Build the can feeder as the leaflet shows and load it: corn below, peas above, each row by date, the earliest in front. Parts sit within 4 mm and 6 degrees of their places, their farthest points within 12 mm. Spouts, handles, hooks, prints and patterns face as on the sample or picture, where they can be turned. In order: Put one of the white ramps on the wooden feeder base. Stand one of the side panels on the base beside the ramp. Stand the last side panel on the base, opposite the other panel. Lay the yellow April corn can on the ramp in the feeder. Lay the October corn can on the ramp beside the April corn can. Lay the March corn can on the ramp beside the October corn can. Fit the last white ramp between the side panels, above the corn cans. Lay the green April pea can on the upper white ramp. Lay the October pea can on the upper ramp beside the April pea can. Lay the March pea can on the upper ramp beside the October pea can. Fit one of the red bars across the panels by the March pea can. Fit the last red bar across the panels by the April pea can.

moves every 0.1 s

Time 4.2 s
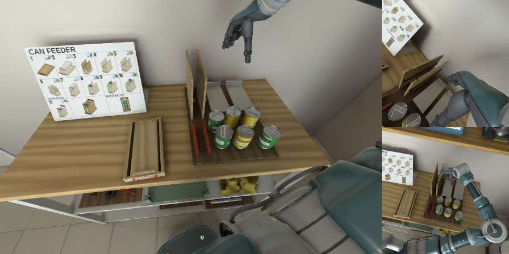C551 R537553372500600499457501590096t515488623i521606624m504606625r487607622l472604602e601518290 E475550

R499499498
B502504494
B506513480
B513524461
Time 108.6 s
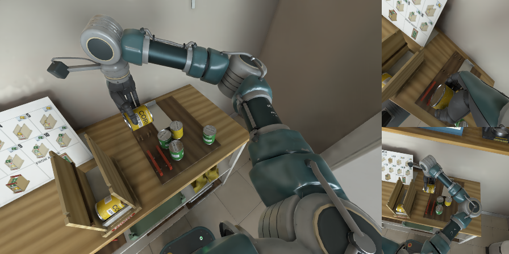C551 R450585327531588463444548568057t515510624i521582625m504583625r488583622l473578609e532553335 E475550

R455493458e456480494
R453493456501499500500e453475490
R454495455e453473486
R454500455e453481483
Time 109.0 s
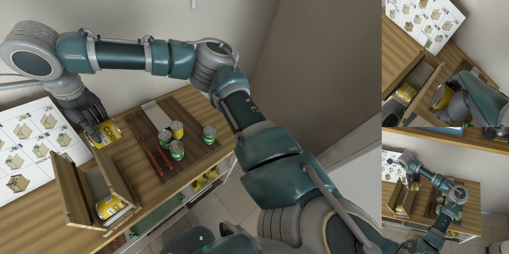C551 R431583309532588465444547568057t515510624i521582625m504583625r488583622l473578609e512544332 E475550

R456503458501500500500e453492481
R461508462e458499481
R467510468e466497482
R477509477499501501500e478492486
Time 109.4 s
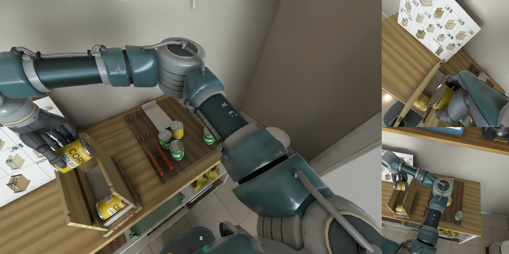C551 R417586295532588466444547568057t515510624i521582625m504583625r488583622l473578609e495541324 E475550

R487506486e487494491
R495503494
hold
hold
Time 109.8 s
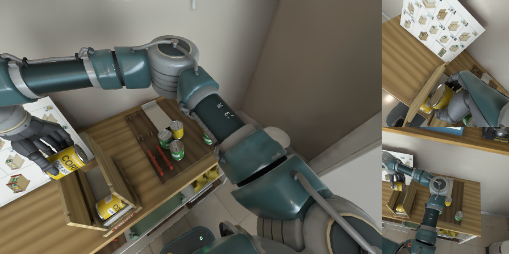C551 R413588292531588465444547568057t515510624i521582625m504583625r488582622l473578609e491539321 E475550

hold
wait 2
R501499499
R502499499
hold
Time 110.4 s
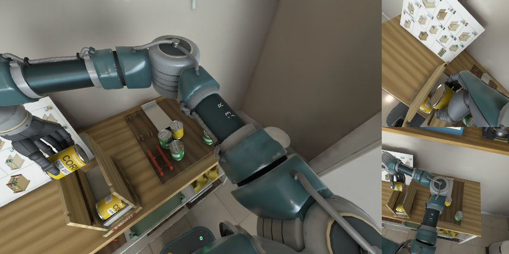C551 R413588292531588465444547568057t515510624i521582625m504583625r488582622l473578609e492539322 E475550

Rm500487498l499499500
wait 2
R501503499
R502509500501499499500l500498500
R502519500
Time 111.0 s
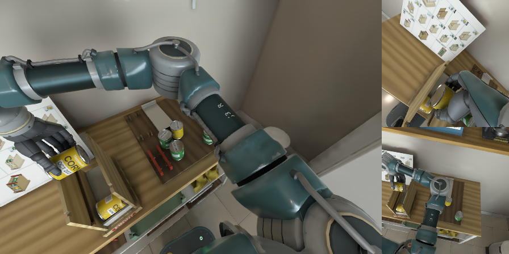C551 R414590292532588465444547568057t515510624i521582625m504583626r488582622l472578609e492540322 E475550

R502529499501499499500
R502537499
R501541499e499519502
R501541499e500524502
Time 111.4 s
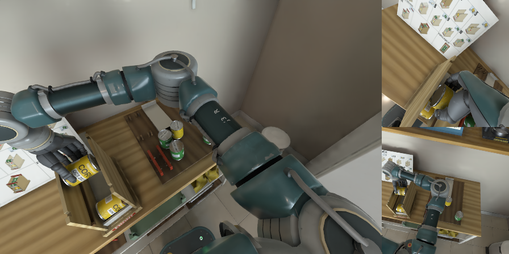C551 R414603292533588466443547567057t515510624i521582625m504583626r488582622l472578609e491547323 E475550

R501540498e498533501
R501538498e500537500
R501536499e499536498
R501534499e500532497
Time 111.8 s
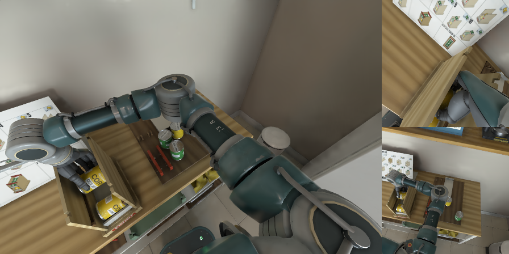C551 R414619292533588466443547567057t515510624i521582625m504583626r488582622l472578609e491562323 E475550

R501533499e501531496
R501528499501501500500e501529495
R501524498
R501518498
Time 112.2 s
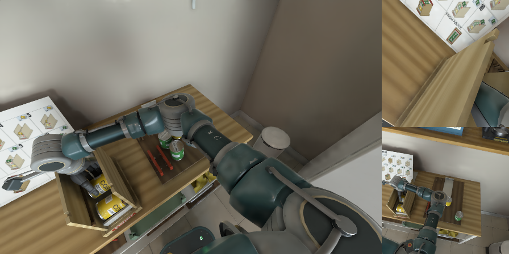C551 R415634292532588466444547568057t515510624i521582625m504583626r488582622l472578609e492574321 E475550

R500513498
R500508498
R500505498
Rt500540490l501498500
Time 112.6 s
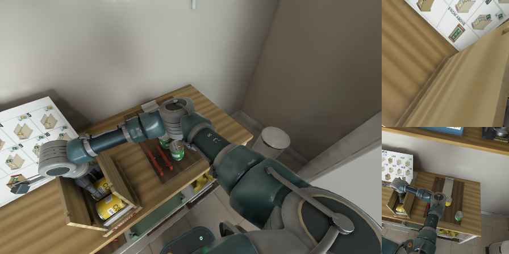C551 R415638291532588466443547568057t515510624i521582625m504582626r488582622l472578609e492576321 E475550

hold
hold
E509500
E533501
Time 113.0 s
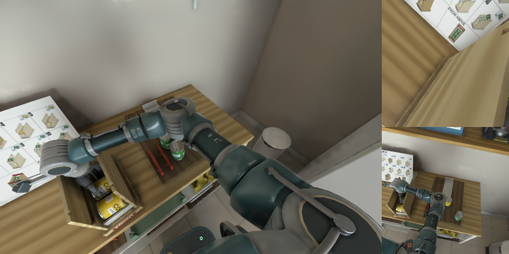C551 R416638293532588465445547569057t515510624i521582625m504582626r488582622l473578609e493576321 E476550

E566503
E595504
E609504
E602504
